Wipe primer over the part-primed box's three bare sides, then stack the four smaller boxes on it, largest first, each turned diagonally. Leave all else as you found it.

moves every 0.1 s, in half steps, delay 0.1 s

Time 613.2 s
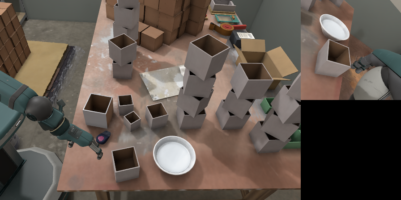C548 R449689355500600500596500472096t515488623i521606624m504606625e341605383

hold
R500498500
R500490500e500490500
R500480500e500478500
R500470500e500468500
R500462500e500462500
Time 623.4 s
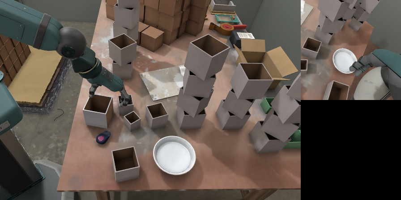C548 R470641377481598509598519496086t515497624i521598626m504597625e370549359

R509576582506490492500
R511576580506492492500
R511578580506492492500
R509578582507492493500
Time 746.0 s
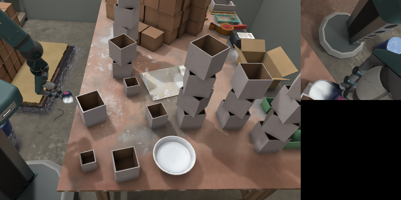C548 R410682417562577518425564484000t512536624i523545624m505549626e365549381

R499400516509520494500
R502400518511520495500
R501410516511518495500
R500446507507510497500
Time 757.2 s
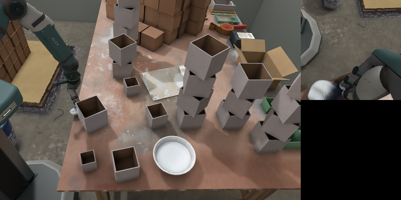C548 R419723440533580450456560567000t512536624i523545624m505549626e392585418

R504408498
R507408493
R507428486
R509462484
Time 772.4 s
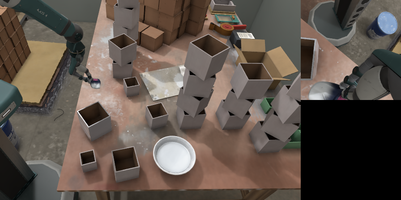C548 R437686442560580496420560505000t512537624i523545624m505549626e385565401

R511552495501550498500
R509550494501550498500
R511550495500550500500
R512552496500550500500
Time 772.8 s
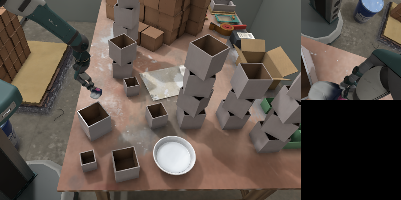C548 R439697440555580474428560534000t512537624i523545624m505549626e391572406

R512552493500548500500
R510550492500548500500
R512546493501546498500
R507536497501528498500
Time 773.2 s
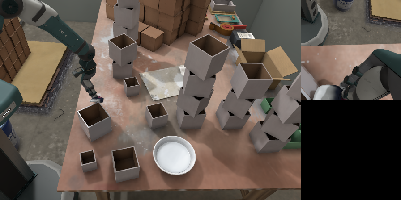C548 R441708438541580456445560558000t512537624i523545624m505549626e397581409

R501528498500510500500
R502534494
R507546490
R507554493
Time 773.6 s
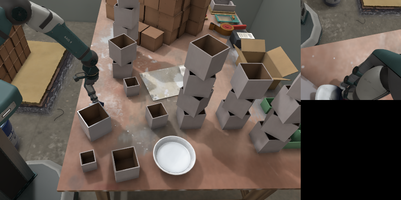C548 R442716438535580451454560565000t512537624i523545624m505549626e401586411

R503554495
R502542497
R501528496
R491514489
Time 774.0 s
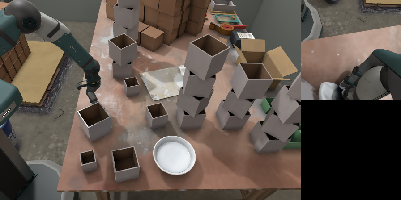C548 R443727436535580451453560565000t512537624i523545624m505549626e404594413

R481504485
R480502491
R484496501
R485472507
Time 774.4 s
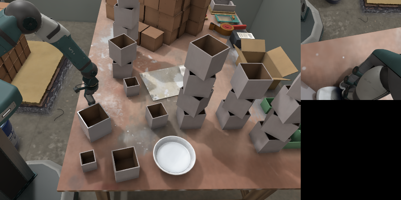C548 R440729434535580451453560565000t512537624i523545624m505549626e404594413

R488446504
R494432491
R504440481
R509484480
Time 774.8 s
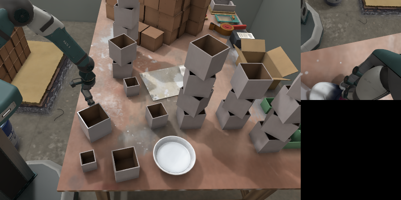C548 R438719435535580451453560565000t512537624i523545624m505549626e400586411

R509530484
R507552493
R503554495
R502544497
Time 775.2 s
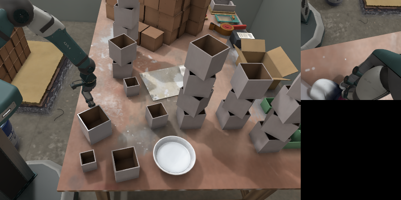C548 R440722431535580451453560565000t512537624i523545624m505549626e402587410

R501530496
R491516489
R482504483
R482502490
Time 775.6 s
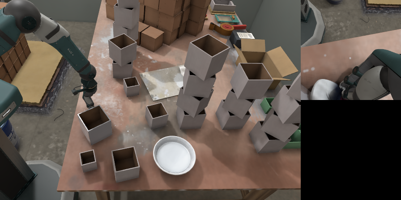C548 R439729430535580451453560565000t512537624i523545624m505549626e405592411

R483498500
R474472499
R465444491
R469432474
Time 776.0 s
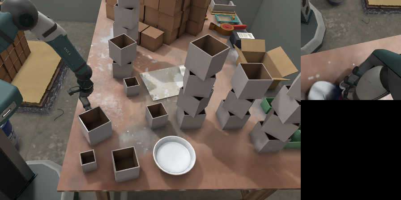C548 R435726429535580451453560565000t512537624i523545624m505549626e402589411

R480440465
R495484472
R504530483
R506554492
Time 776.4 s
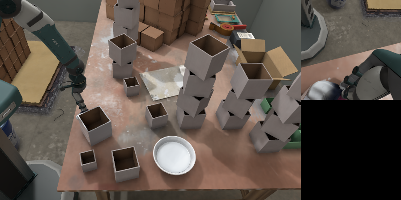C548 R430716423535580451454560565000t512537624i523545624m505549626e398578406

R503554495
R503542495
R504530498
R511516502
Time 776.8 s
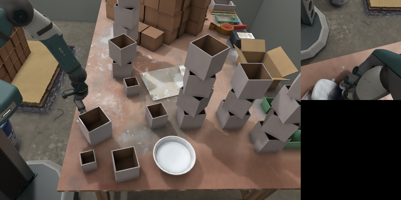C548 R431727422535580451453560565000t512537624i523545624m505549626e403586409

R516504509
R511502512
R498498513
R482472505
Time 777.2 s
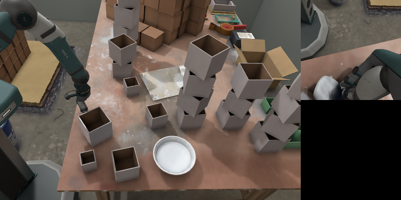C548 R433729424535580451453560565000t512537624i523545624m505549626e404589409

R470446491
R472432474
R482440463
R494484469
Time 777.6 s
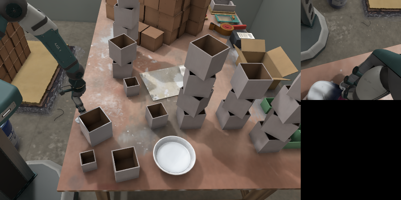C548 R428719422535580451454560565000t512537624i523545624m505549626e398580407

R502530482
R506552492
R505554496
R502544497
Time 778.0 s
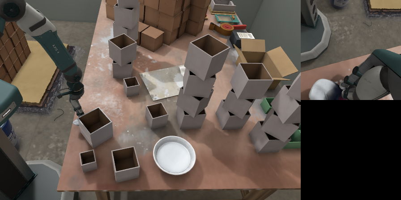C548 R428722418535580451453560565000t512537624i523545624m505549626e400581405

R502530497
R501516498
hold
hold
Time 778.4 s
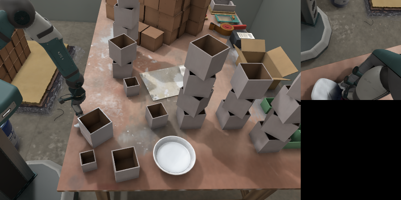C548 R429729417535580451453560565000t512537624i523545624m505549626e404586407

hold
R509500504
R516500509
R511502512
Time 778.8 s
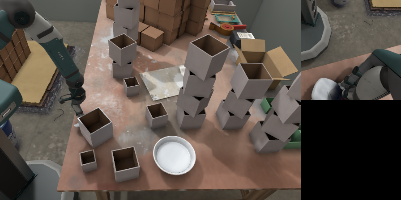C548 R429729418535580451453560565000t512537624i523545624m505549626e404586408

R501496516
R502460518
R508422520
R511406520
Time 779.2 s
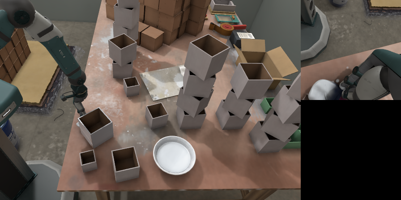C548 R431725421535580451453560565000t512537624i523545624m505549626e402585408

R511404520
R509404518500498500500
R510406517500492500500
R511426515500476500500
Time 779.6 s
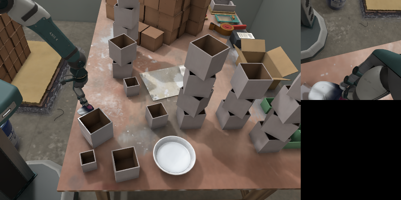C548 R433705425536580452453560565000t512537624i523545624m505549626e394572402

R511450515499462502500
R511468515499454502500
R514476515500452500500
R514480512500454500500
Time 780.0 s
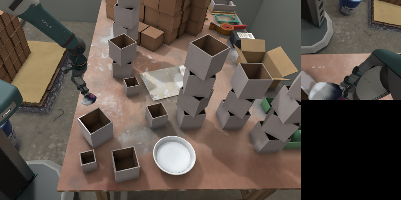C548 R436692429547580462438560551000t512537624i523545624m505549626e388566399

R514480512500454500500
R514480512500454500500
R514480512500454500500
R515480510500454500500
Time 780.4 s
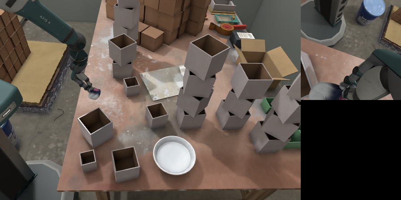C548 R439688432557580480425560526000t512537624i523545624m505549626e387564398

R515480510500456500500
R510488507500472500500
hold
hold
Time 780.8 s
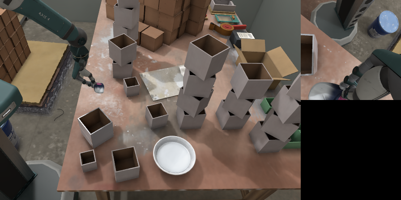C548 R442684435560580498420560503000t512537624i523545624m505549626e386563397

hold
hold
hold
hold
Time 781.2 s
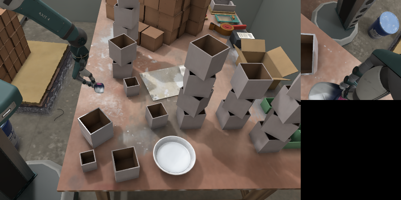C548 R442684435560580498420560503000t512537624i523545624m505549626e386563397

hold
R513500492500526500500
R529502483500554500500
R535504480500564500500
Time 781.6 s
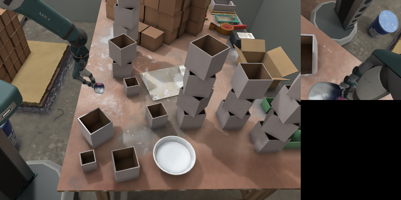C548 R443684434560580493421560509000t512537624i523545624m505549626e387564397

R535504480500564500500
R535502480500564500500
R536504479500564500500
R538504480501564498500
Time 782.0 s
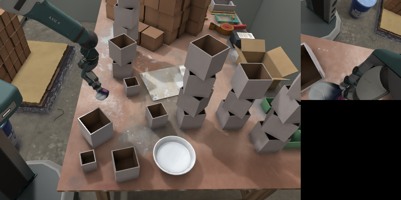C548 R450685429550580466434560545000t512537624i523545624m505549626e392567397

R538502480501564498500
R536502479500564500500
R536504479500562500500
R537504477501562498500
